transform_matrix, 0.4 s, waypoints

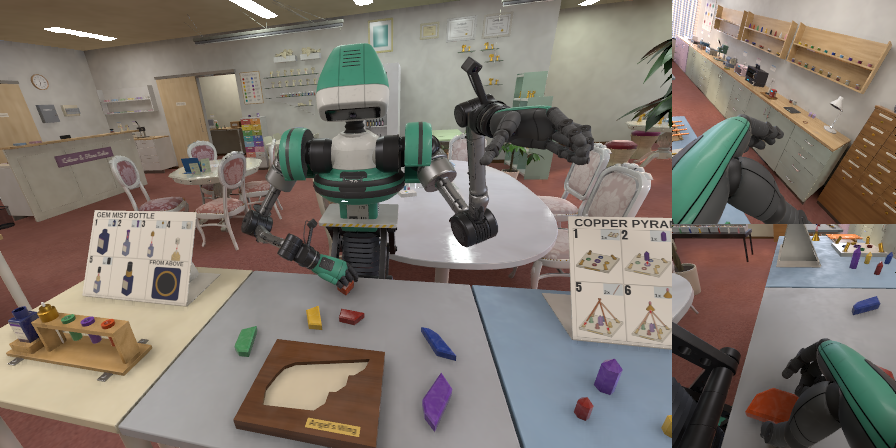R 233 -15 44, -56 16 -81, 27 96 0, 37, tips 15 11 125, 15 82 125, 6 44 75, -10 41 66, -21 39 60. L 548 349 488, 87 -24 -44, -36 -90 -23, 96, tips 15 12 123, 21 -106 124, 4 -106 125, -13 -107 122, -28 -104 102. Base. Camera 1053 173 579, -90 -23 -38, -22 97 -7
right matrix: -0.781 0.272 -0.563 0.233 0.218 0.962 0.162 -0.015 0.586 0.004 -0.811 0.044; gripper: 0.037; thumb: 0.015 0.011 0.125; index: 0.015 0.082 0.125; middle: 0.006 0.044 0.075; ring: -0.010 0.041 0.066; little: -0.021 0.039 0.060
left matrix: 0.341 -0.365 0.867 0.548 -0.360 -0.902 -0.238 0.349 0.869 -0.230 -0.439 0.488; gripper: 0.096; thumb: 0.015 0.012 0.123; index: 0.021 -0.106 0.124; middle: 0.004 -0.106 0.125; ring: -0.013 -0.107 0.122; little: -0.028 -0.104 0.102
base: 0.000 0.000 0.000

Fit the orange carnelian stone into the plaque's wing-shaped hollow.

right matrix: -0.777 0.271 -0.568 0.232 0.221 0.962 0.158 -0.015 0.590 -0.002 -0.807 0.028; gripper: 0.028; thumb: 0.015 0.015 0.125; index: 0.015 0.077 0.125; middle: 0.006 0.044 0.074; ring: -0.010 0.040 0.066; little: -0.022 0.039 0.060
